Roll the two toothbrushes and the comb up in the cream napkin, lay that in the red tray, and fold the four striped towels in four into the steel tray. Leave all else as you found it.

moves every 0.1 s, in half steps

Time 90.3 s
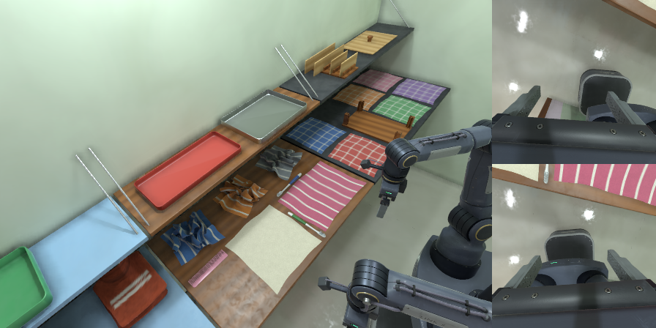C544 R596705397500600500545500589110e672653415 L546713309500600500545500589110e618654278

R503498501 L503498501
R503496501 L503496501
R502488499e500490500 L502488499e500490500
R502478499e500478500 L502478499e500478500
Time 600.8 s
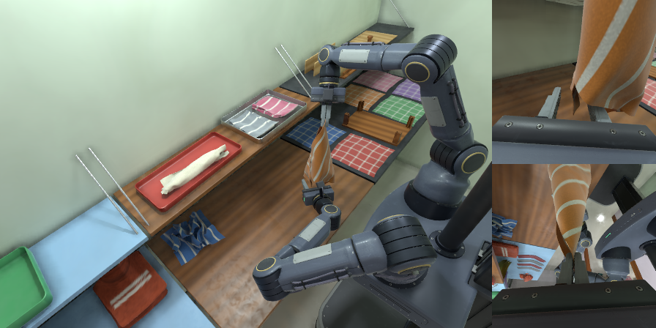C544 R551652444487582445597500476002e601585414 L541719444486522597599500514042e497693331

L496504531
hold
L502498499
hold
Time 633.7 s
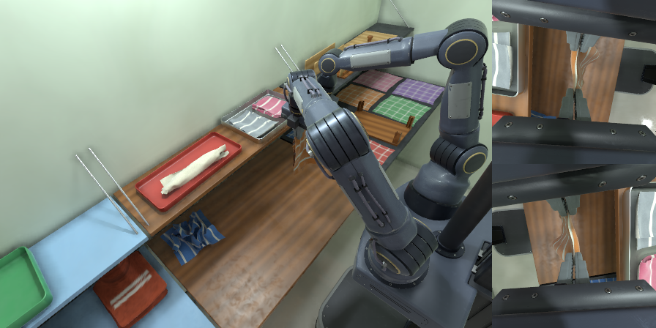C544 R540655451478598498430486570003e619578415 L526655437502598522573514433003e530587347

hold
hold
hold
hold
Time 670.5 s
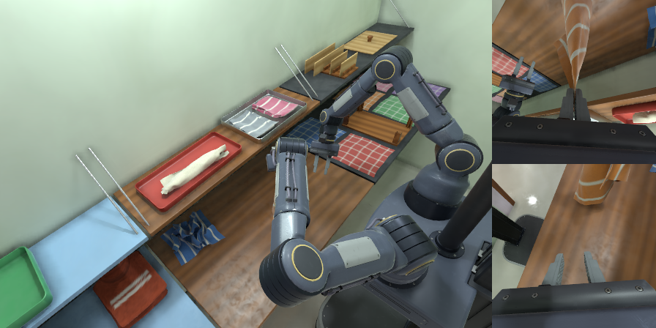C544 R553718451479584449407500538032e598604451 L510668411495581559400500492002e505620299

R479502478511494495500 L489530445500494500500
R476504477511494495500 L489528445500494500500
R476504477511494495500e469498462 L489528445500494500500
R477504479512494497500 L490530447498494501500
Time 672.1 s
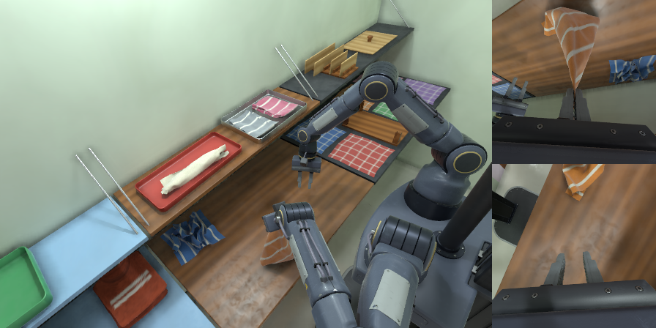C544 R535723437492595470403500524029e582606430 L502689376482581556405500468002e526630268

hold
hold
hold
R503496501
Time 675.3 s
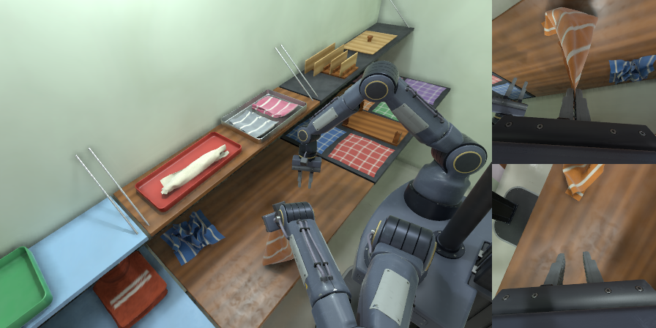C544 R536723437492595470403500524029e582606430 L502689376482581556405500468002e526630268

hold
hold
hold
hold
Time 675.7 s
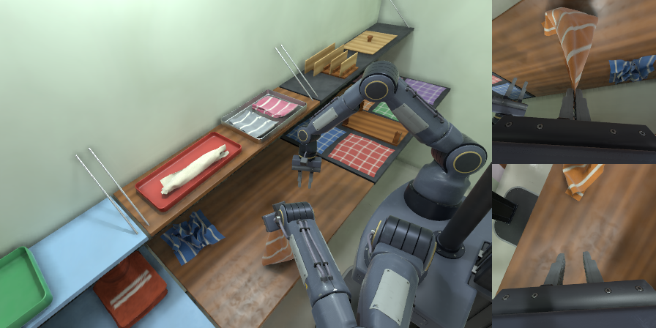C544 R536723437492595470403500524029e582606430 L502689376482581556405500468002e526630268

hold
hold
hold
hold
R491502489502494499500 L503506486499488498500
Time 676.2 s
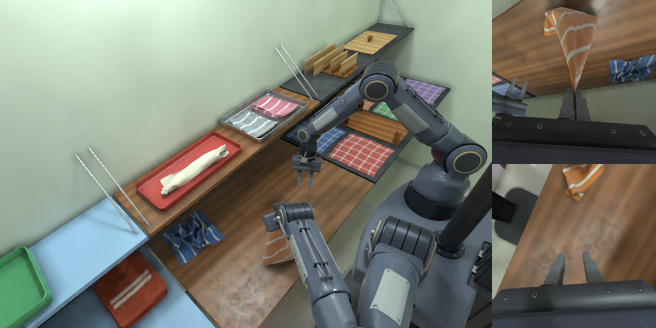C544 R535723437492595470403500523029e582606430 L502689376481581556405500468002e526630268

R479506478502486499500e478516476 L505516471496474498500
R471508469503482501500 L505520464493468497500
R472508470503484501500 L505518464493468497500e519472500
R472508470503484501500 L505518464493468497500
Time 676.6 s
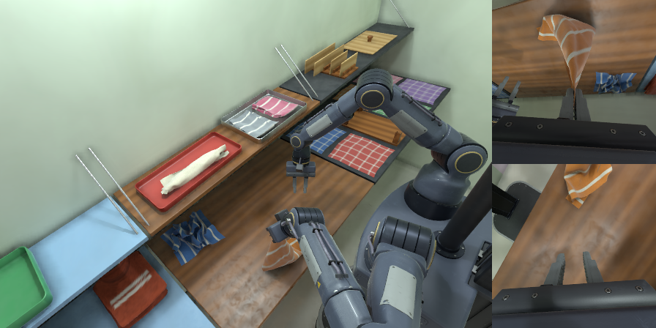C544 R530724432496595471401500513029e578609426 L502693370473583548413501450002e530624267

R472508470503484501500 L507518465493468497500
R474508469503482501500 L505518466492470495500
R474508469503482501500 L505516466492468495500
R474508469503484501500 L505516466493468493500
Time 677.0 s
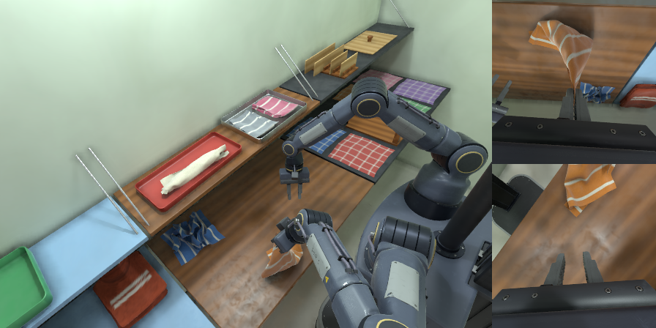C544 R523726425500596472400500499029e574613421 L502697362465587536428500430002e532620268

R474508469503486501500 L506516468495470492500
R473508468503486501500 L504516469494470490500
R473508468506486501500 L504514469494472490500
R473508468506488501500e483522466 L505514471494472490500
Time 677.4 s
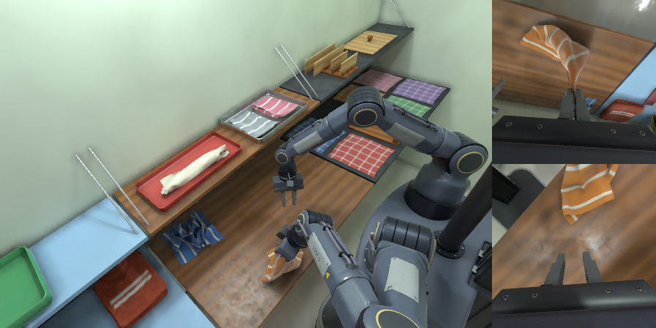C544 R517728419503597475401500489029e570617417 L503701356466590525444502417002e533616270

R474508467503488501500e484524467 L505514471494470490500
R474508467503486501500 L504512472494470490500
R474508469504486502500 L504512472494472490500e493498507
R474508467504486502500 L504512472494472490500
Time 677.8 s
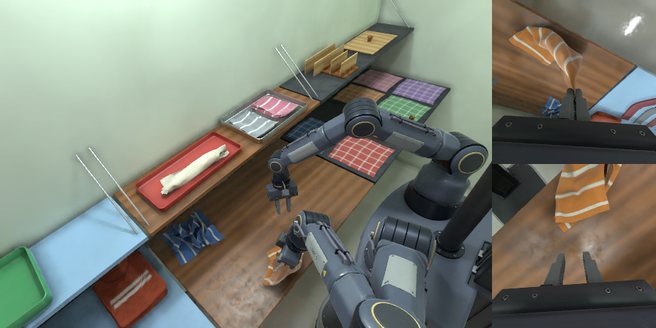C544 R512730413504597478402500481029e567622411 L503704350468593515461501408002e532615272

R478508469503488501500 L506512475495472492500
R486504481503492501500 L504506483495482496500
hold
R502498499
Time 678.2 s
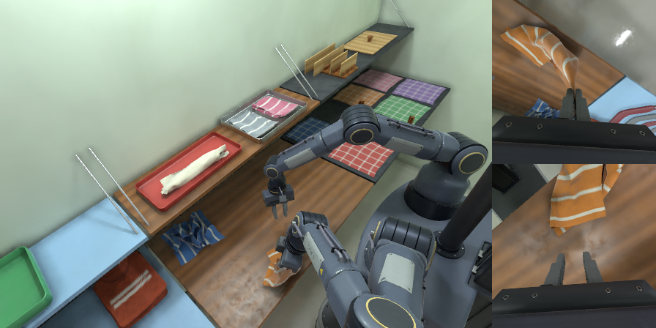C544 R508731409505598480403500475029e565625408 L503705347470595508473500404002e531614273

hold
hold
hold
R487516464504494502500
R472534428507488503500
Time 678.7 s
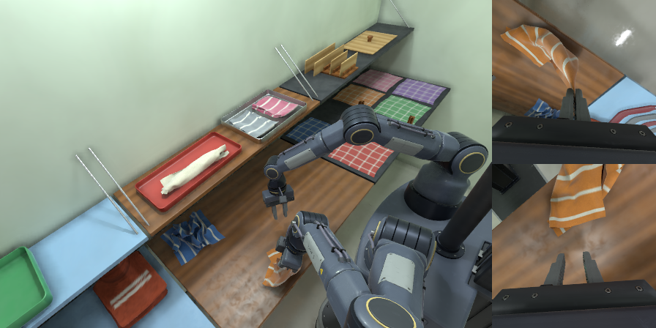C544 R507732406505598481403500474029e565626406 L503705347470595508473500404002e531614273

R468544411509484504500
R471542424509484504500
R478542438509484504500
R485544453508484505500
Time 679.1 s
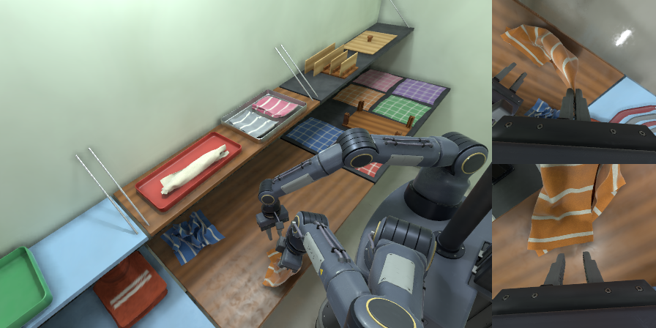C544 R500742390505599488407500463029e562638395 L503705347470595508473500404002e531614273

R489546467508488505500e495552465
R492548476505492504500e496552472
R497546483504494502500e496550482
R498538489504496502500
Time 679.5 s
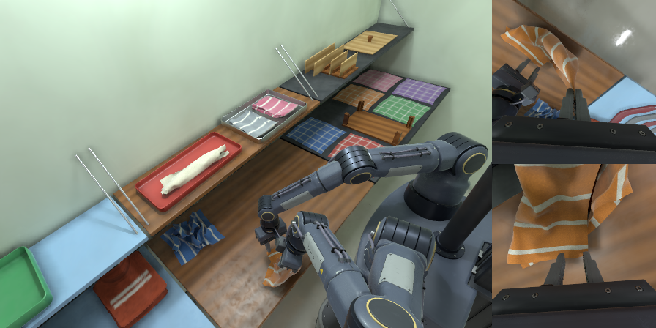C544 R498751385504600492410500457029e561648389 L503705347470595508473500404002e531614273

R500532493
R502522499
R503514501
R503510501
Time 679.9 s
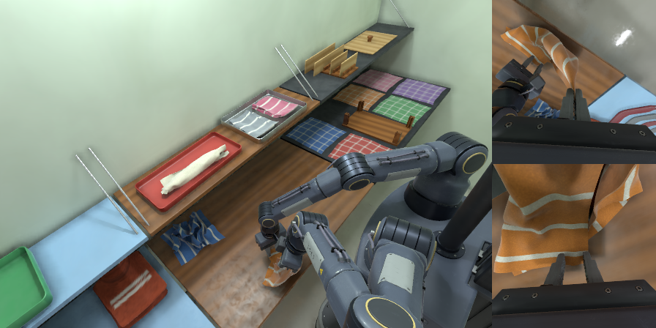C544 R498757384504600494410500456029e560653389 L503705347470595508473500404002e531614273

R503504501499500503497
R503502501
R503502501500500500500
hold
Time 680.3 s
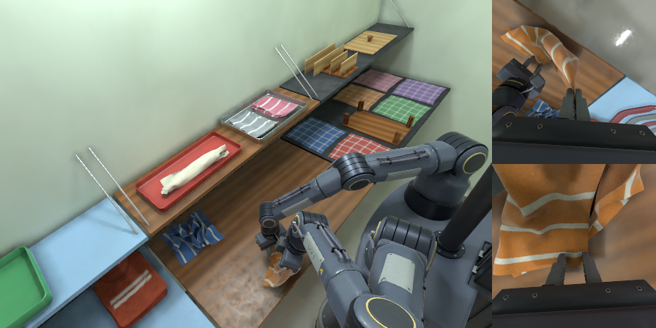C544 R498757384503600494410500456026e560653389 L503705347470595508473500404002e531614273

hold
hold
R503502501500500500496
hold
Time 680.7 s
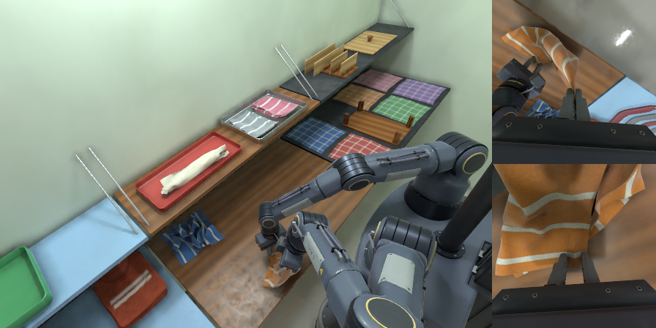C544 R498757384503600494410500456023e560654389 L503705347470595508473500404002e531614273

hold
hold
R503502501498500501494
hold
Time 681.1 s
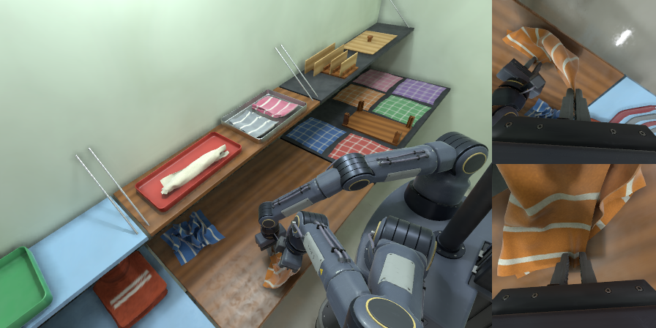C544 R498757384503600493410500456017e560654389 L503705347470595508473500404002e531614273

hold
hold
R503502501500500500494
hold
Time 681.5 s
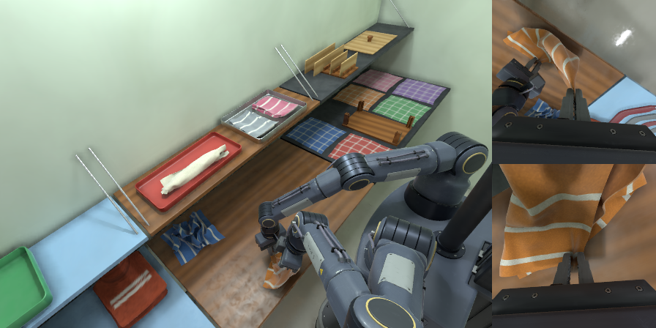C544 R498757384503600493410500456011e560654389 L503705347470595508473500404002e531614273

hold
hold
R503502501500500500497
hold
hold
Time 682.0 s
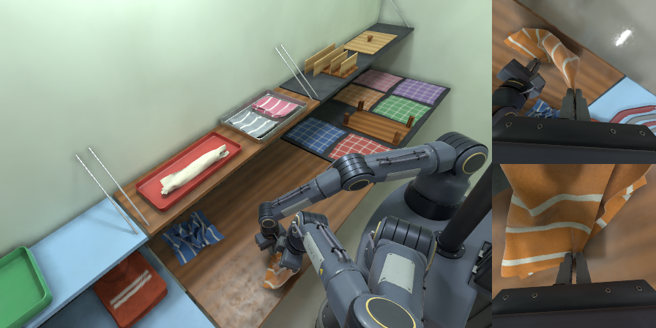C544 R498757384503600493410500456006e560654389 L503705347470595508473500404002e531614273

hold
R504502500501500502497
hold
R504502500500500500500
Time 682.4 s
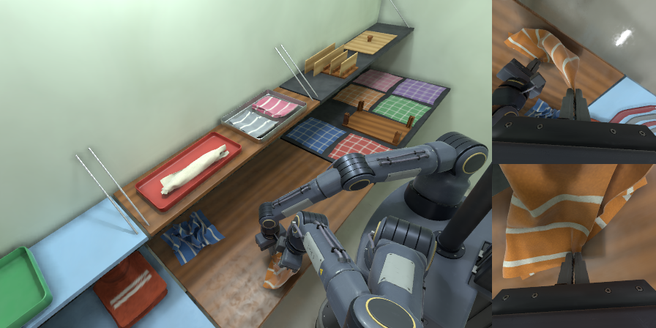C544 R498757384503600494410500456003e560653389 L503705347470595508473500404002e531614273

hold
R503502501500500500497
hold
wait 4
R506490501498506501500 L501494502501492497500
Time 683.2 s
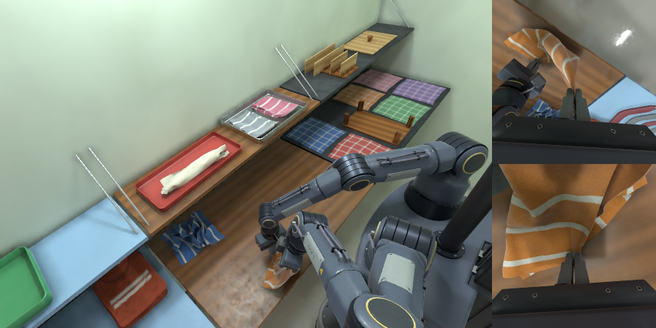C544 R498757384503600494410500456002e560654389 L503705347470595508473500404002e531614273

R509476504498510501500 L498490504500484493500
R510464505500514500500 L497486507499480494500
R513460509500514500500 L497486507499480494500
R515460512500512500500 L495486508499480494500
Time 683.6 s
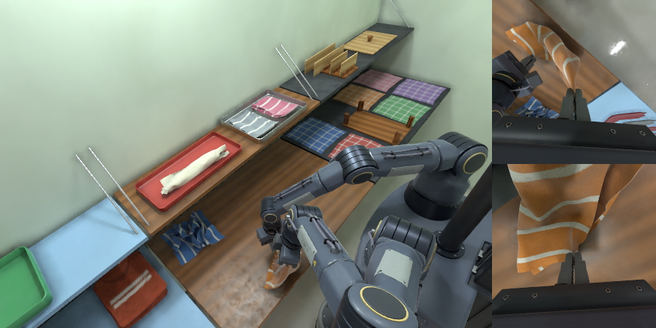C544 R500751386502600493407499464002e561646389 L502703348474596504487500401002e529612276

R516456514500514500500 L494486509500480493500
R518452514502518499500 L493484511500478493500
R523448518500522500500 L494480513500478493500
R528444522500524500500 L496478519499476491500
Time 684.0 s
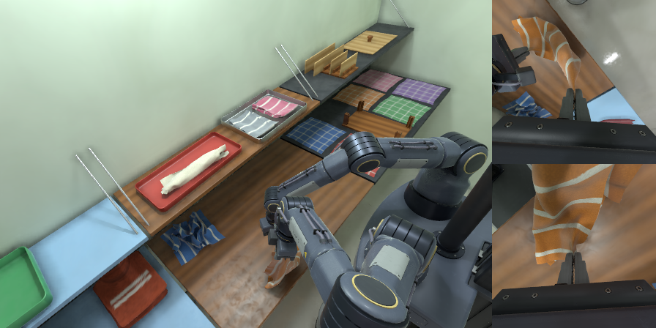C544 R503741389501600493403499477002e563635389 L500700350479598500502501400002e526610280

R531438528499524498500e523436502 L494478525501476490500
R534438531499524498500e525438498 L494478528501476490500
R536438534500524500500e528438504 L495478529502476492500
R539438537502524499500 L495480534502474492500
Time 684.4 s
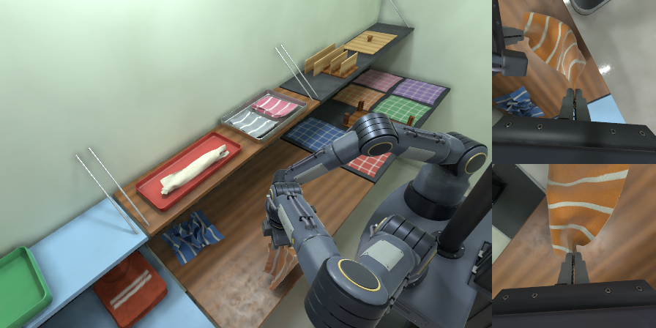C544 R509730394500600492400499492002e569621390 L499696356485599498517501402002e522609285

R541442538502524499500 L495484534502476492500
R540444541501526502500 L493486535505478492500
R540446546500528504500 L495488536507478493500
R540448548500530504500 L496490543510478496500
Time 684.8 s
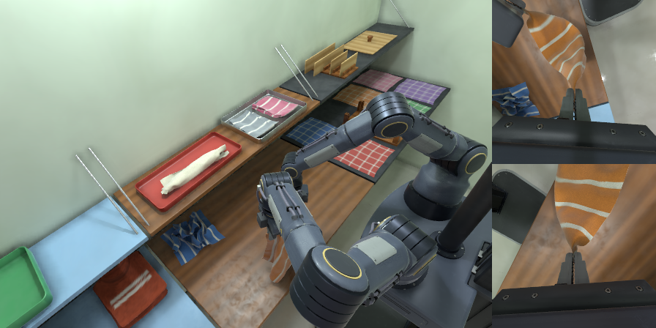C544 R518717404496600493401497513002e576608392 L497693364492600499535502407002e517610291

R541448554501530506500e539450509 L496490547510478496500
R542450559501530506500e538454507 L497492549510478496500
R540454560503528505500 L497494549510478496500
R538458561503530505500 L499494550510478496500
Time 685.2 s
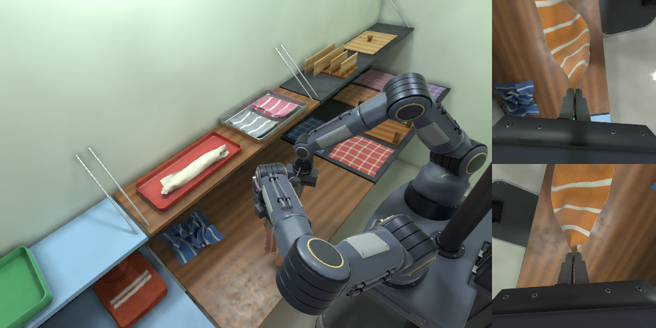C544 R526707416491600496406493534002e584598394 L496692374494600505550507414002e512612296

R538464561501530506500 L497494552508480497500
R538468564501526506500 L499496550509482499500
R536472565504520507500 L499498550510486501500
R534472566506518506500 L500498549511486503500
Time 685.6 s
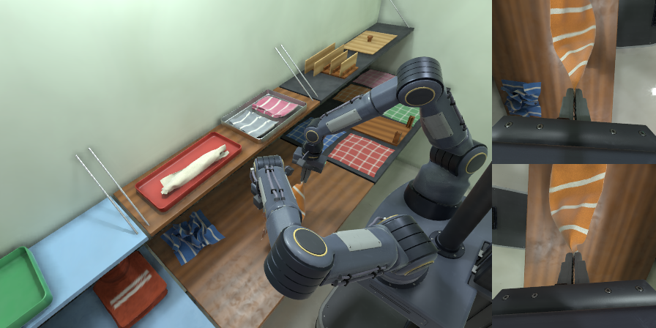C544 R532702428487599499413489548002e591591399 L495692383494599510559511420002e507614302

R530476566506518506500e521484515 L500498549511488503500
R529478569504518507500e516488518 L501498551511488503500
R525482570504516507500e514490522 L500498549510488501500
R525486570505518508500e511490526 L501498551511488503500
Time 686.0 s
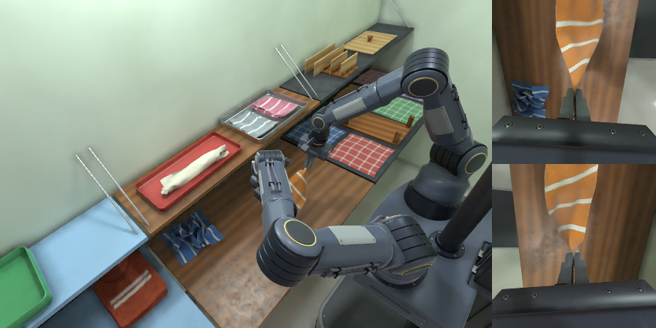C544 R538697443482598505421482559002e596588403 L495692395492598517566518427002e504615308

R524490568505518508500e509494525 L502498553509488504500e475526532
R523494566505514508500 L501500551508492505500e456570528
R519498561506508506500 L502500548506496506500e437632528
R516498556506506506500 L501502539506496506500e436680533
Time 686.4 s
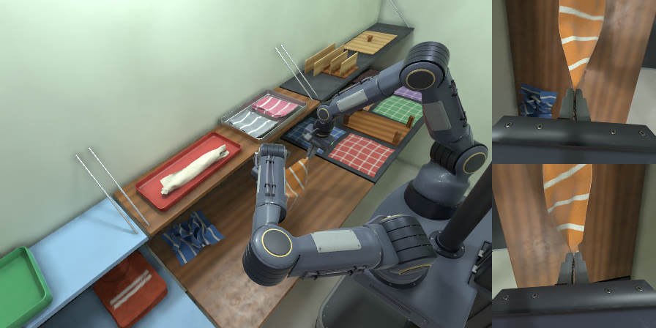C544 R542696456478597510428476565002e597587409 L495692405488597521569523432002e496630314

R513498551506506506500 L498500523505496504500e460648530
R512498538506506506500 Le485576517
R508498521 L503498501501498502500
hold
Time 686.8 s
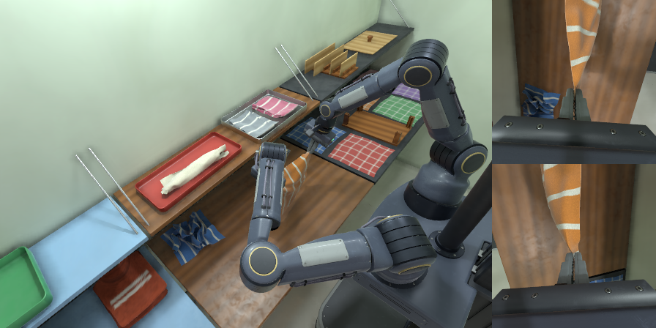C544 R544696463475596514430472566002e598587413 L494692407487596523570526434002e491649318

hold
L502498499
hold
hold
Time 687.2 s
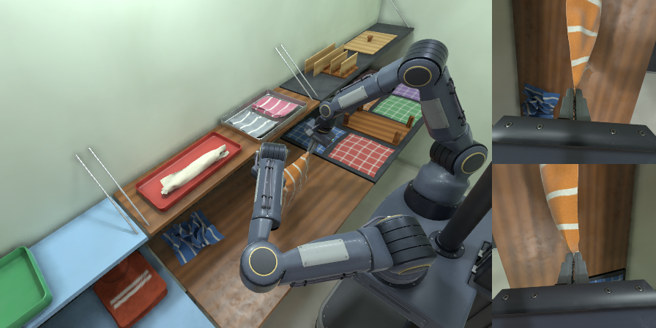C544 R544696463475596514430472566002e598587413 L494692407487596523570525433002e491649317

hold
hold
hold
hold
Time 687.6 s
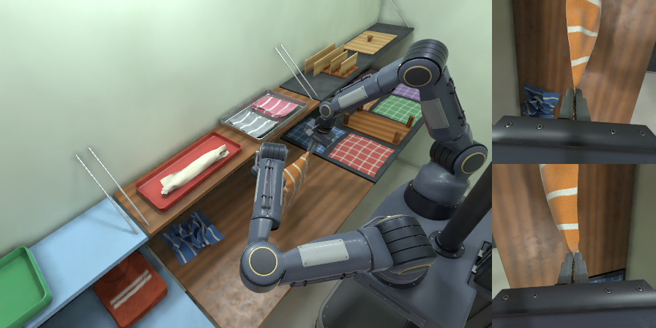C544 R544696463475596514430472566002e598587413 L494692407487596523570525433002e491649317

hold
hold
hold
hold
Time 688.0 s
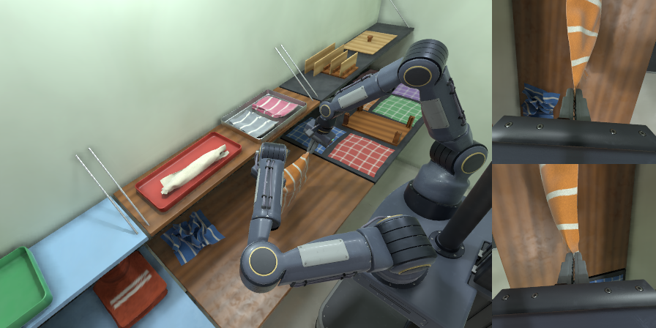C544 R544696463475596514430472566002e598587413 L494692407487596523570525433002e491649317

hold
hold
hold
hold
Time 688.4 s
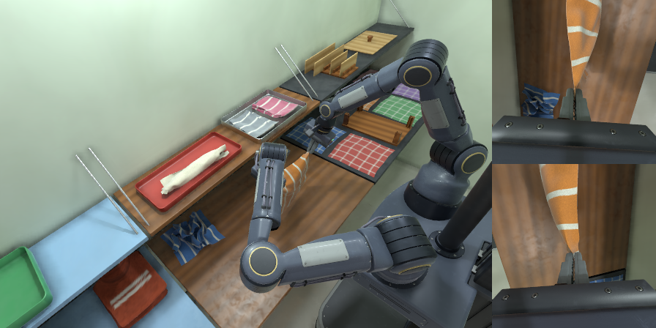C544 R544696463475596514430472566002e598587413 L494692407487596523570525433002e491649317

hold
hold
hold
hold
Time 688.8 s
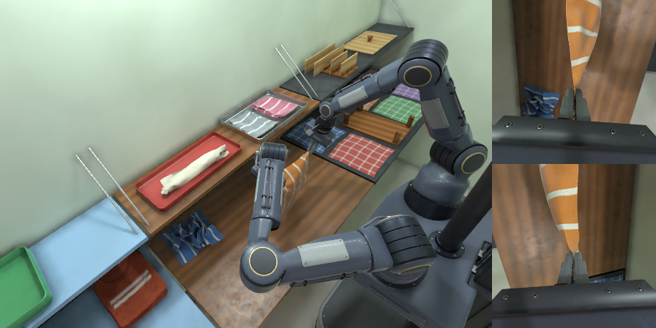C544 R544696463475596514430472566002e598587413 L494692407487596523570525433002e491649317

hold
hold
hold
hold
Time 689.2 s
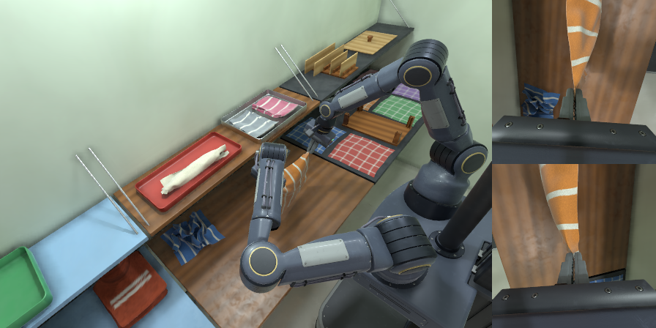C544 R544696463475596514430472566002e598587413 L494692407487596523570525433002e491649317

hold
hold
hold
hold
R488502500502502503500 L485502502502500503500
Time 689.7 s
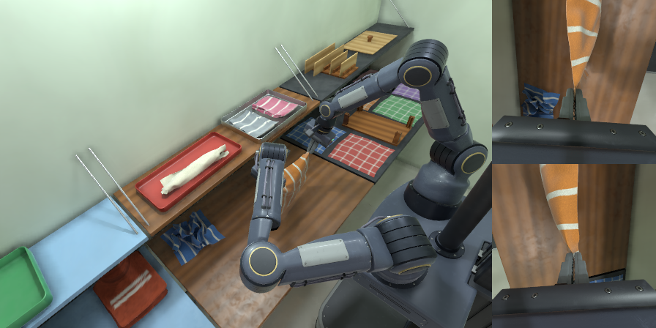C544 R544696463475596514430472566002e598587413 L494692407487596523570526433002e491649317

R473506503503502505500 L469508503504498507500
R464508503503502505500 L457510503507498507500
R467508504504502507500 L460510504507498507500
R467508504504502507500 L460508504507498507500e503500489
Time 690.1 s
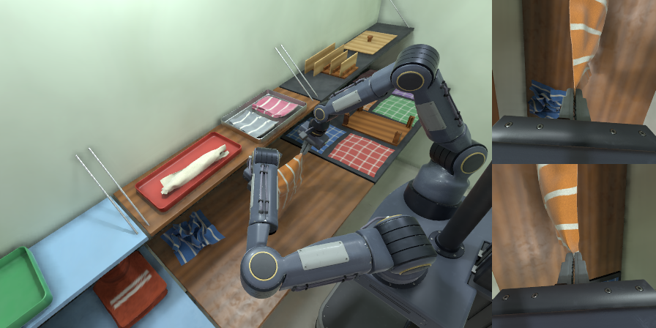C544 R536698464471594517433467566002e594589413 L485695408482595527570531435002e491650315

R467508504504502507500 L460508504506498506500e504486491
R467506504506502506500 L459508502506498506500
R469506503506502506500 L462508503505498508500
R481504500 L478504502
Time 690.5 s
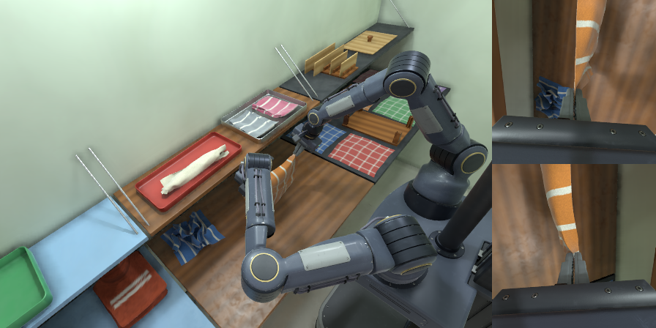C544 R530700464469593521434463566002e590593412 L478697408478593530569536437002e491649313

L494500501
R503498501 L503498501
hold
hold
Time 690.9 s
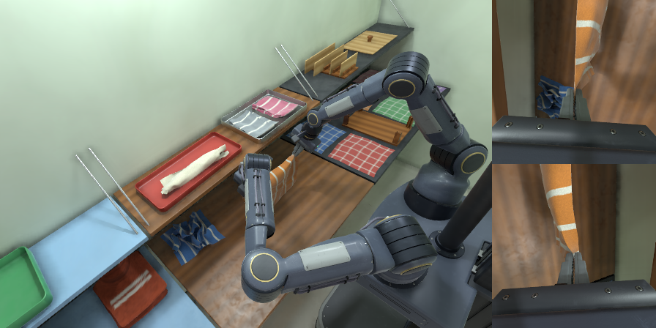C544 R529700464468593521435463566002e590593412 L477697409477593530569537438002e491650313

hold
hold
hold
hold
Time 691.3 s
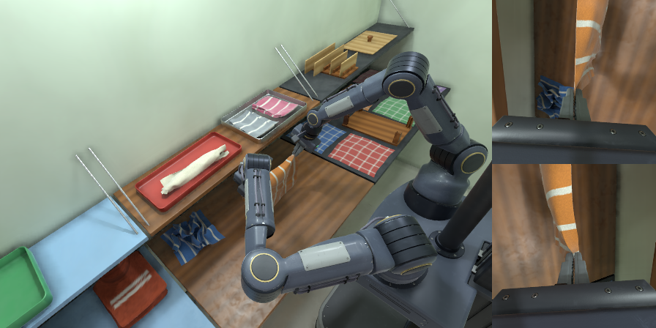C544 R529700464468593521435463566002e590593412 L477697409477593530569537438002e491650313

hold
hold
hold
hold
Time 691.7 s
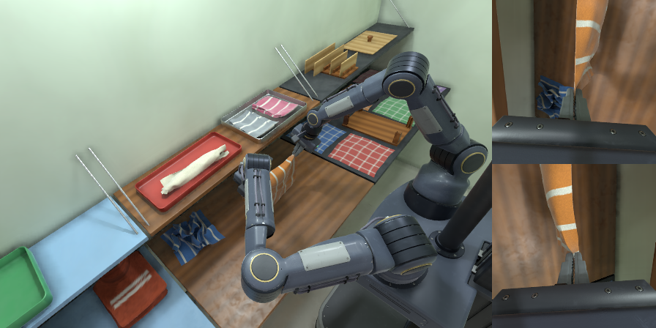C544 R529700464468593521435463566002e590593412 L477697409477593530569537438002e491650313

hold
hold
hold
hold
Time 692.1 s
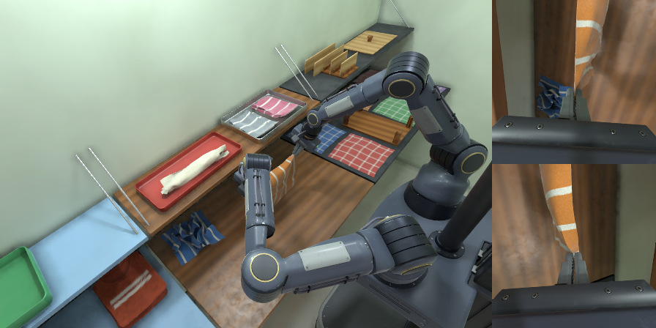C544 R529700464468593521435463566002e590593412 L477697409477593530569537438002e491650313

hold
hold
hold
hold
